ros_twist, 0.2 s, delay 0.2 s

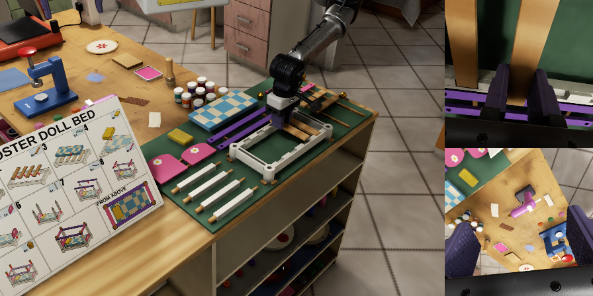R 490 -373 475, 0 0 -100, 0 -100 0, 94. L 524 142 77, 0 0 -100, 40 -92 0, 23. Base. Camera 1442 -395 817, -73 28 -63, 35 94 1

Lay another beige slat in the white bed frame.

right_twist: {linear: {x: 0.000, y: 0.000, z: 0.000}, angular: {x: 0.00, y: 0.00, z: 0.00}}
right_gripper: {position: 0.094}
left_twist: {linear: {x: -0.001, y: -0.001, z: -0.035}, angular: {x: 0.01, y: 0.04, z: 0.05}}
left_gripper: {position: 0.000}
cmd_vel: {linear: {x: 0.000, y: 0.000}, angular: {z: 0.00}}
